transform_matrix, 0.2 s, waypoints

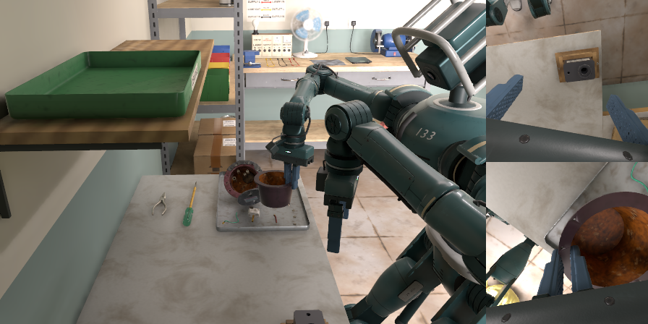R 373 -182 144, 0 1 -100, 79 -61 -1, 11. L 358 262 268, -1 -1 -100, 38 92 -1, 110. Base. Camera 568 956 703, -5 -92 -39, -100 5 -1
right matrix: 0.610 0.793 0.001 0.373 0.793 -0.610 0.012 -0.182 0.011 -0.006 -1.000 0.144; gripper: 0.011
left matrix: -0.924 0.383 -0.005 0.358 0.383 0.924 -0.010 0.262 0.001 -0.011 -1.000 0.268; gripper: 0.110
base: 0.000 0.000 0.000

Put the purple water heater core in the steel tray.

right matrix: 0.610 0.793 0.001 0.365 0.793 -0.610 0.005 -0.238 0.004 -0.003 -1.000 0.144; gripper: 0.000
left matrix: -0.924 0.383 -0.005 0.357 0.383 0.924 -0.009 0.262 0.001 -0.010 -1.000 0.269
